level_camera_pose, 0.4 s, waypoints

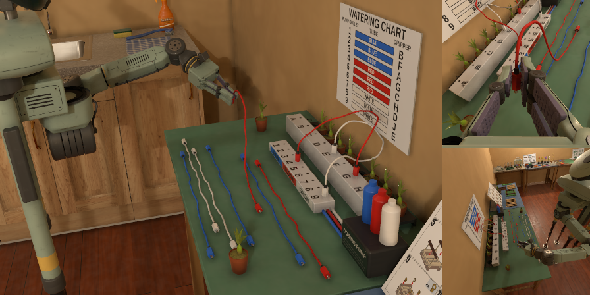R -5 539 1472, 68 45 -58, -71 24 -66, 11. Base. Camera 720, -3 44 90, 100 6 0
R499635618568545442429524434011 B500500500

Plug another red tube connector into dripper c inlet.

R516635602589524461456518412000
